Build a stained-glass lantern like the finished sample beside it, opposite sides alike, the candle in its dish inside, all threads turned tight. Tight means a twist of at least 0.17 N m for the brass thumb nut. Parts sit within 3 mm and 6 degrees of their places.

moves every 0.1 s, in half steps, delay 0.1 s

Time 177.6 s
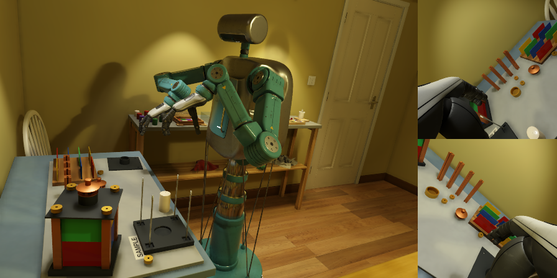C517 R451594569500600500406500466096t515488623i521606624m504606625e446547646 L485568497500600500594500534096t515512623i521394624m504394625e551570476

hold
R500486500
R500464500
R500438500
R500420500
R500422500e490448490
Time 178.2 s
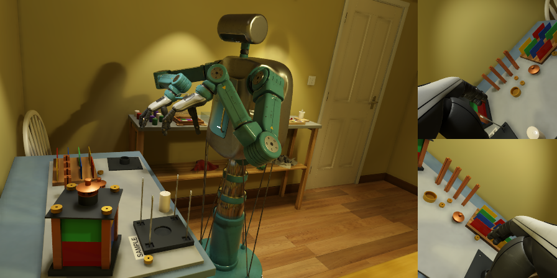C517 R451585569500600500406500466096t515488623i521606624m504606625e445544645 L485568497500600500594500534096t515512623i521394624m504394625e551570476

R500438500e489440493
R500462500e493456498
Re497480500
R500498500
hold
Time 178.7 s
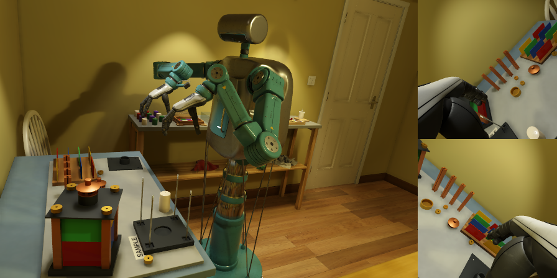C517 R451574569500600500406500466096t515488623i521606624m504606625e443533644 L485568497500600500594500534096t515512623i521394624m504394625e551570476

hold
B501501503
B502502511
B504504523
B506506534
B508508544
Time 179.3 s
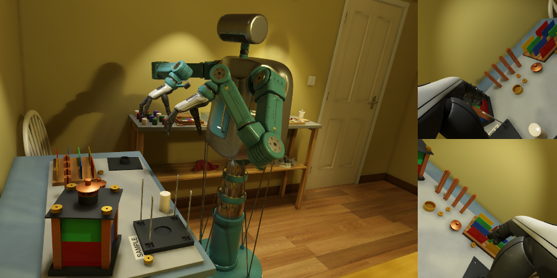C517 R452574565500600500407500463096t515488623i521606624m504606625e441533639 L488568494500600500593500537096t515512623i521394624m504394625e555570475

B510510553
B512511561
B513512567
B513513572
B513514575
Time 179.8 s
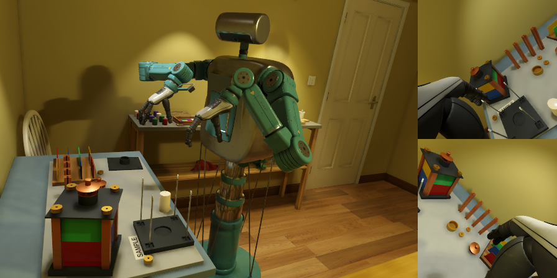C517 R457574537500600500417500444096t515488623i521606624m504606625e431533608 L508568476500600500583500556096t515512623i521394624m504394625e577570471

B514515577
B514514577
B513514574
B512513570
B512512566
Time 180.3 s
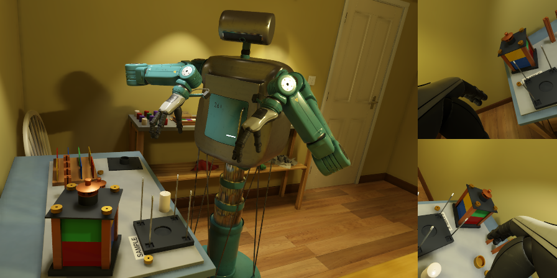C517 R475574502500600500437500422096t515488623i521606624m504606625e430533562 L541568458500600500563500578096t515512623i521394624m504394625e609570474

B511511559
B510509550
B508507541
B505506531
B503504520
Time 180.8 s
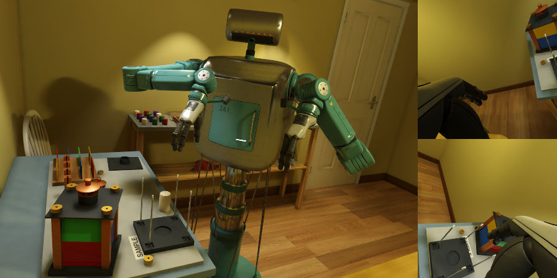C517 R493574481500600500455500411096t515488623i521606624m504606625e436533530 L568568452500600500545500589096t515512623i521394624m504394625e630570482

B502501509
hold
hold
hold
hold
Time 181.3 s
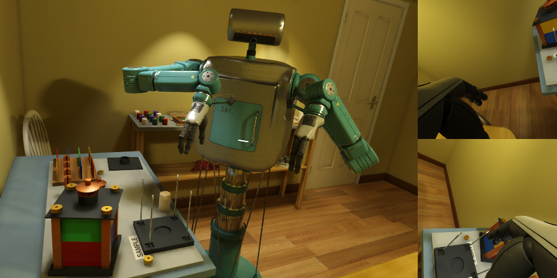C517 R497574478500600500458500409096t515488623i521606624m504606625e438533525 L572568452500600500542500591096t515512623i521394624m504394625e634570484

hold
hold
hold
hold
L500476500e503478482
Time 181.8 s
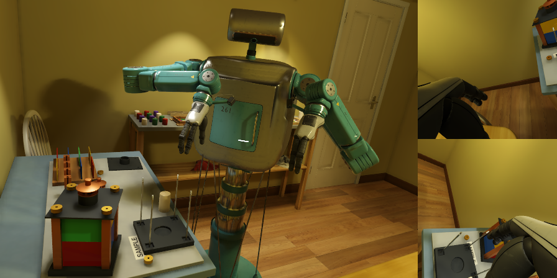C517 R497574478500600500458500409096t515488623i521606624m504606625e438533525 L572568452500600500542500591096t515512623i521394624m504394625e634570484

L500450500e505450462
L500426500e512418449
L500414500e518400449
L500424500e514412463
L501446502e508438478
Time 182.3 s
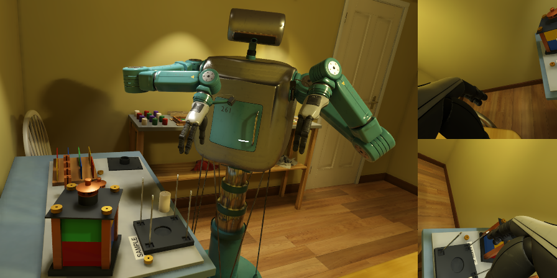C517 R497574478500600500458500409096t515488623i521606624m504606625e438533525 L572552452500600500541500591096t515512623i521394624m504394625e636555474

L501472502e505468491
L500490500
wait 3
Ri501500500
Ri502500500m501500500
Rm502500500
Rm502500500
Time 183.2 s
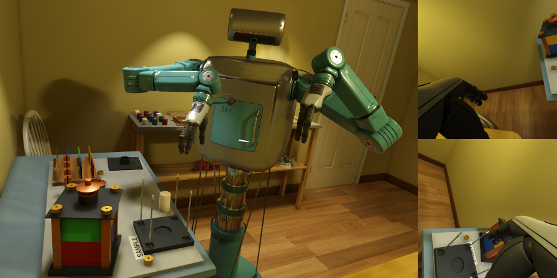C517 R497574478500600500458500409096t515488623i523605624m505606625e438533525 L572547452500600500542500591096t515512623i521394624m504394625e637546471

Ri501500500
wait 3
R483512504500502500500t500505501i500492501m500494500
R460526507500504500500t500510501i500487501m500489500
R435542512500506500500t500508501i500493500m500488500
R419552515500508500500t500506500i500496500m500495500
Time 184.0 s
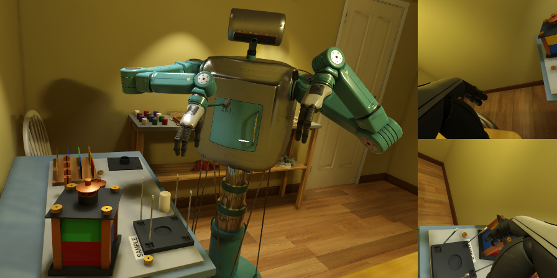C517 R491577479500600500457500410086t515495624i524595626m506598625e435534528 L572547452500600500542500591096t515512623i521394624m504394625e637546471

R407560517500510500500i500499500m501500500
R403564518500510500500t500509501i500494501m500497500e448518582
R400566517500510500500t500502500i500498500m500498500e455514584
R400564517500510500500t500508501i500497500m500496500e464514582
R400564517500512500500t500515500i500493500m500493500e470512577
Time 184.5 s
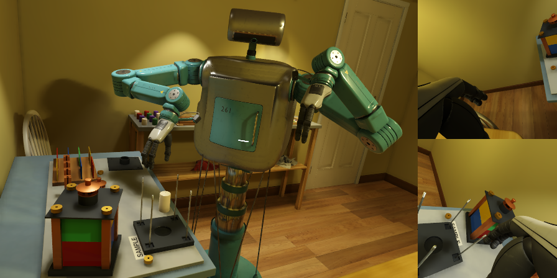C517 R466594483500600500449500414075t515503625i524591626m506593625e422540548 L572547452500600500542500591096t515512623i521394624m504394625e637546471

R402566519500512500500t500498500i500502500m500499500e478510570
R403568518498510501500m500502500e484512565
R403570518498510501500e489508556
R405572516500510500500t500496499
R409574515500510500500
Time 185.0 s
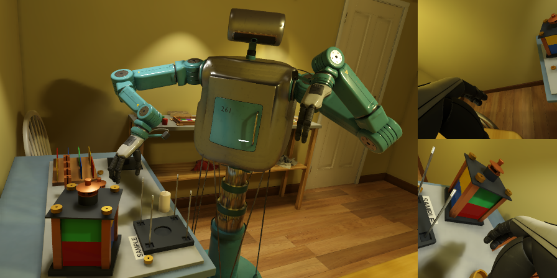C517 R440612488500600500440500420075t515502625i524592626m506592625e416543566 L572547452500600500542500591096t515512623i521394624m504394625e637546471

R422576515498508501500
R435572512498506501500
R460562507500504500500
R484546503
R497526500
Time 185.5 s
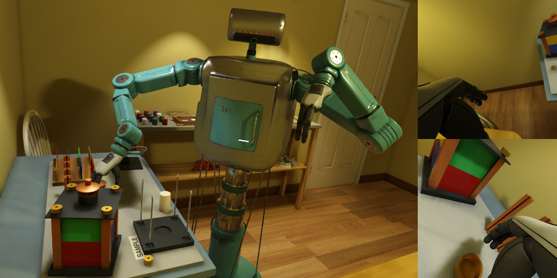C517 R423631491500600500436501423076t515501624i524593626m506592625e416548571 L572547452500600500542500591096t515512623i521394624m504394625e637546472

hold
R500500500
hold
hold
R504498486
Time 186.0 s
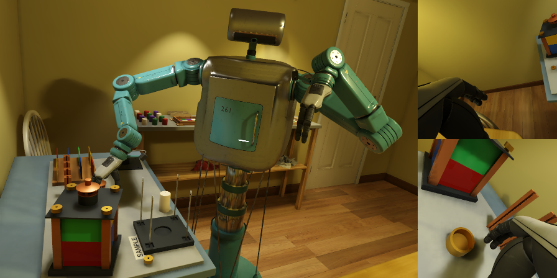C517 R423633491500600500436500423076t515501624i524593626m506592625e417550571 L572547452500600500542500591096t515512623i521394624m504394625e637546472

R510498471
R517498458500502500500e510504458
R519500453
R515500459
R513500471
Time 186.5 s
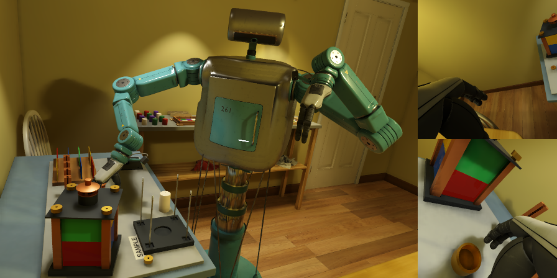C517 R426633481500600500435500424076t515501624i524593626m506592625e419551563 L572547452500600500542500591096t515512623i521394624m504394625e637546472

R506498485 L500500500
hold
hold
hold
R502520499t500507500i500496500m500494500
R502538499498498501500t500512500i500490500m500489500
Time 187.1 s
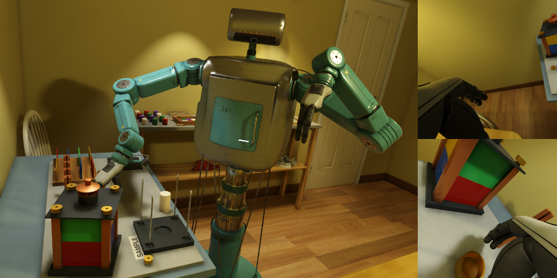C517 R427632479500600500435500424076t515501624i524593626m506592625e420552560 L572547452500600500542500591096t515512623i521394624m504394625e637546472

R502538499t500513500i500489500m500488500
R500528500t500512500i500489500m500488500
R500516500t500510500i500489500m500488500
Rt500509500i500488500
Rt500499500i500497500m500499500
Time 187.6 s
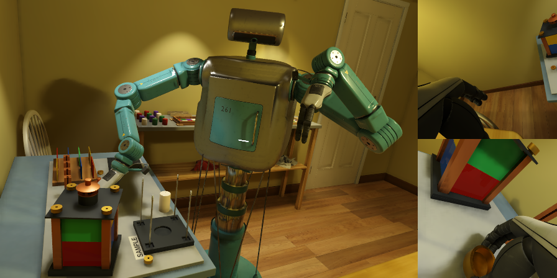C517 R428640478500600499436499423047t515516624i524578626m506578626e423556558 L572547452500600500542500591096t515512623i521394624m504394625e637546472

Rt500506499m500498498
Rt501513498i499497499m500495498
Rt501517497i499494498m500493498
hold
Rt501517497i499491498m500490498
R500496500i499491499
R500478500
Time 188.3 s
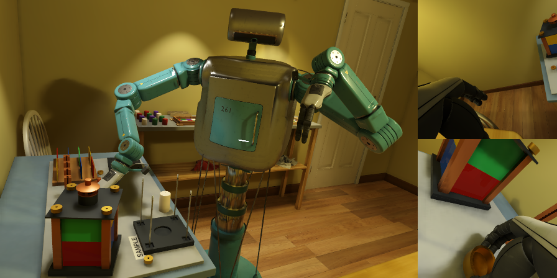C517 R428640478500600499436499423045t515517624i524576625m506577625e423556558 L572547452500600500542500591096t515512623i521394624m504394625e637546472

R502454499
R505424496500498500500e479458507
R511402494500494500500
R521390491500486500500
R534388488500478500500
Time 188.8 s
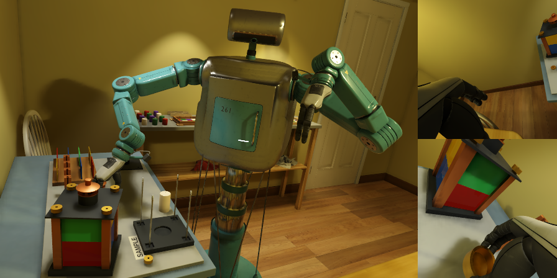C517 R429625478499600499438499422045t515516624i524576625m507576625e419548560 L572547452500600500542500591096t515512623i521394624m504394625e637546472

R550394479500468500500
R565404472502460499500e494454484
R577416468502452499500e500458472
R587430464500444500500e505466465
R598446461500438500500
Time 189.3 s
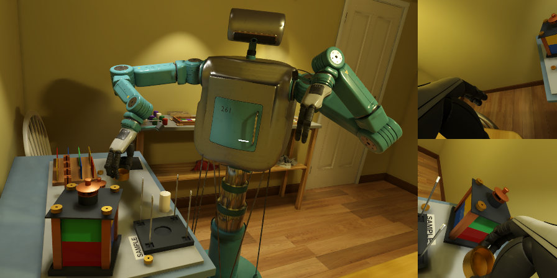C517 R443599472500600500465499406045t515516624i524576625m507576625e416537559 L572547452500600500542500591096t515512623i521394624m504394625e637546471

R602460457500436500500
R602492457500436500500
R596528460500440500500
R578568469500450500500e535528448
R557594479499464498500e535540458
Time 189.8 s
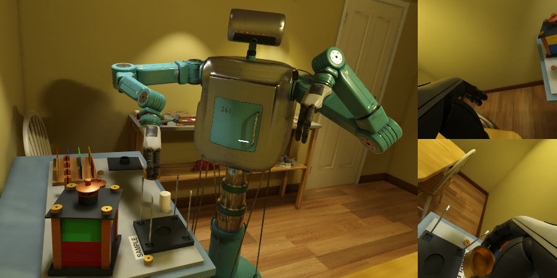C517 R470594462499600500522500402045t515516624i524576625m507576625e422535544 L572547452500600500542500591096t515512623i521394624m504394625e637546471

R535610486499476498500
R522616492500486500500
R510610497500492500500
R504598499
R501576502
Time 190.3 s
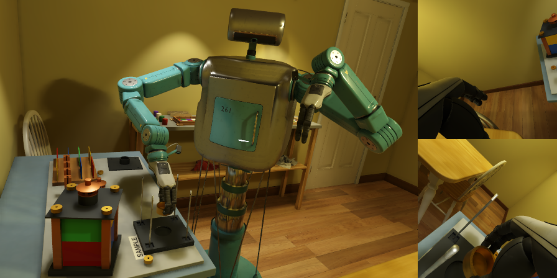C517 R480621458500600500542500409045t515516624i524576625m507576625e432548536 L572547452500600500542500591096t515512623i521394624m504394625e637546472

R500552503
R500526500
hold
hold
hold
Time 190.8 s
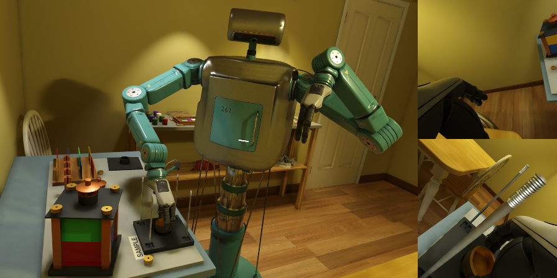C517 R480634458500600500543500410045t515516624i524576625m507576625e436555536 L572547452500600500542500591096t515512623i521394624m504394625e637546472

R497504500
R496510498e502498496
R497512500500498500500
R499510498
R500512500500500503500
R501512502498500504500
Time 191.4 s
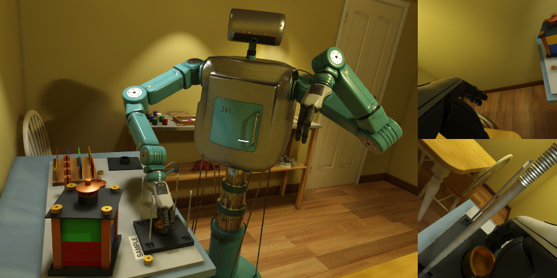C517 R479636458500600500543500410045t515516624i524576625m507576625e436555535 L572547452500600500542500591096t515512623i521394624m504394625e637546471

R501508502
R500502500
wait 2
Rt500508499i499496499m500495499
Rt499500500i500499500m500499500
Rt500499500i500501500m500501500
R500496500t500499500i500502500m500502500
R500476500t500499500i500503500m500502500
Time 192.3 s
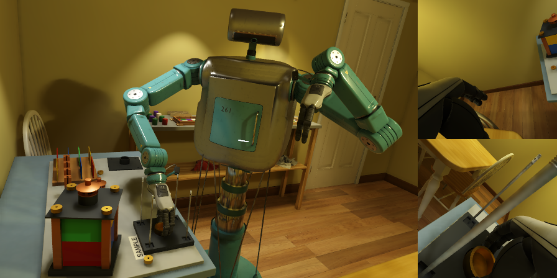C517 R479638458498600499543499410048t515514624i524577625m507577626e437556535 L572547452500600500542500591096t515512623i521394624m504394625e637546471

R498450501t500498500i500503500m500503500
R499420506500498500500t500492500i500508500m500508500
R499396511500494500500t500494500
R498384523502488499500e460428515
R498384538502480499500
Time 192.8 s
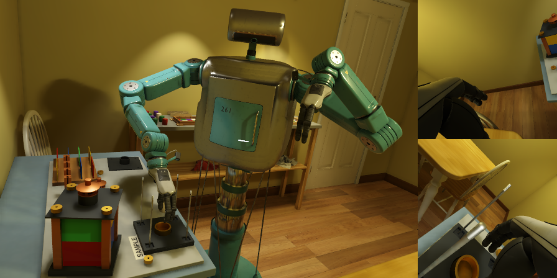C517 R479621459498600498545499411061t515508624i524584625m507585626e431548537 L572547452500600500542500591096t515512623i521394624m504394625e637546471

R496394561502470499500
R491408583502458499500
R489438603504446499500
R489472613504440499500
R492526603503446497500
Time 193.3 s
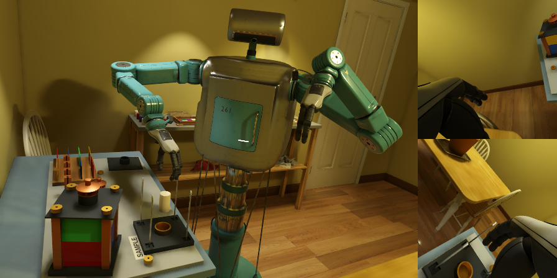C517 R477596477499600499571500429064t515508624i524586625m507586626e419533550 L572547452500600500542500591096t515512623i521394624m504394625e637546472

R492572582502456499500
R494600552503472500500e501540517
R496604527503486500500e509540498
R499586511
R501560504500498500500
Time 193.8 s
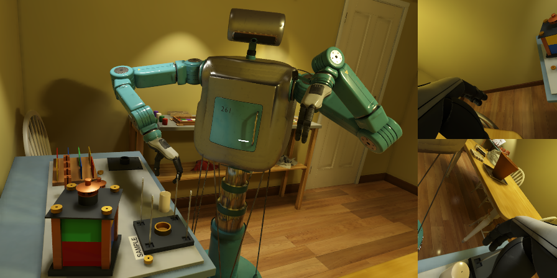C517 R475613495500600500590500457064t515508624i524586625m507586626e417540560 L572547452500600500542500591096t515512623i521394624m504394625e637546472

R500530500
R500510500
hold
hold
R500522500t500504500i500497500m500497500
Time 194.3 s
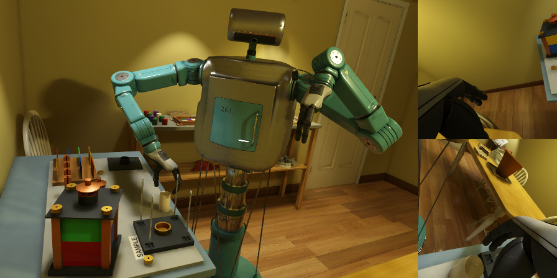C517 R475621496500600500591500458064t515508624i524586625m507586626e418544559 L572547452500600500542500591096t515512623i521394624m504394625e637546472

R500542500t500510500i500492500m500491500
R500546500t500513500i500488500m500488500
R499538498t500512500i500488500m500488500
R500522500t500510500i500488500m500487500
R500506500t500509500i500488500m500487500
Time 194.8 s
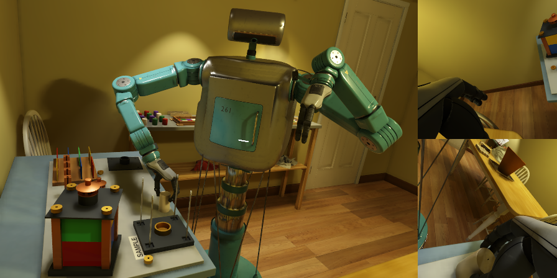C517 R475631496500600500591500458037t515521624i524573625m507573626e420549558 L572547452500600500542500591096t515512623i521394624m504394625e637546472

Rt500499500i500496500m500499499
Rt501505499i499499499m500499498
Rt501512497i499499498m500497497
Rt501515497i499496499m499495498
Rt501512497i499495499
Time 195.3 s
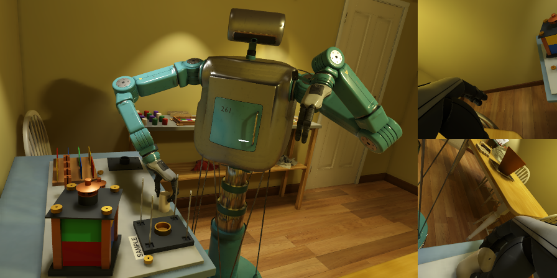C517 R475631496500600500591500458034t515522624i524570625m507571625e420550558 L572547452500600500542500591096t515512623i521394624m504394625e637546472

Rt501513497i499492499m500492498
R500496500
R500474500
R502448499e488468505
R502416496500502500500e484454506
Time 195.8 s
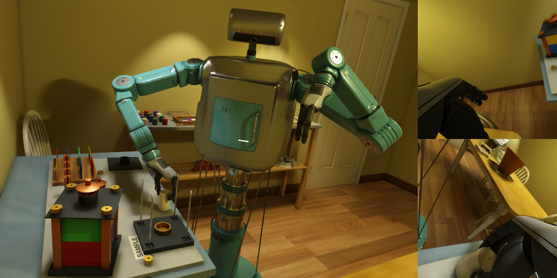C517 R475627496500600500590500457033t515522624i524570626m507570625e420549558 L572547452500600500542500591096t515512623i521394624m504394625e637546472

R501392492502504499500e482448510
R502380483502508499500e485446507
R502378475500512500500e490444500
R506380456500522500500e495446488
R506392438500532500500e504450471
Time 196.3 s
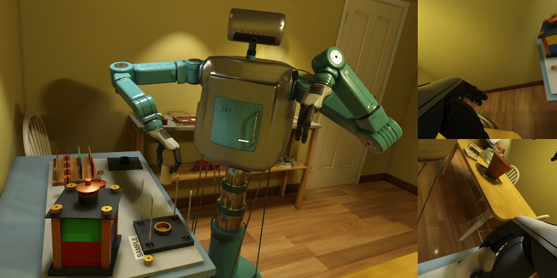C517 R476598491500600500587500450033t515522624i524570626m507570625e416535559 L572547452500600500542500591096t515512623i521394624m504394625e637546471

R508418413500546500500
R512450395500556500500
R512502392499556498500
R509552401499550498500
R507596430500538500500
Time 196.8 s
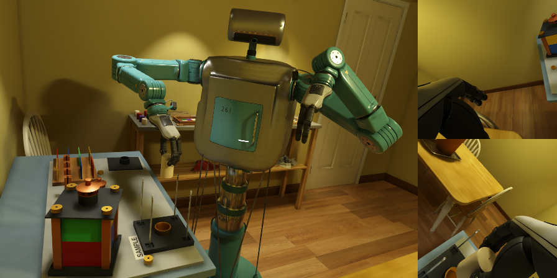C517 R478586467500600500557500418033t515522624i524570626m507570625e421526545 L573547452500600500542500591096t515512623i521394624m504394625e637546471

R506618456500524500500e532556460
R503622479497512500500e527560476
R501614492497506500500e523560487
R499590498
R498564501
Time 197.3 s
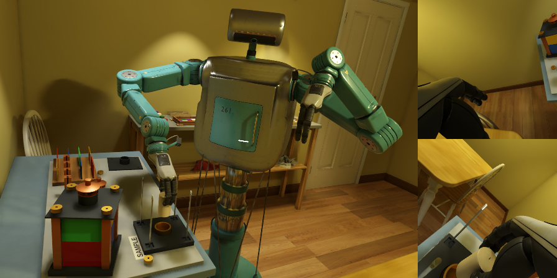C517 R480614458501600500543500410033t515522624i524570626m507570625e429540535 L572547452500600500542500591096t515512623i521394624m504394625e637546471

R501534502
R501512502
hold
hold
R498506501
R497514500
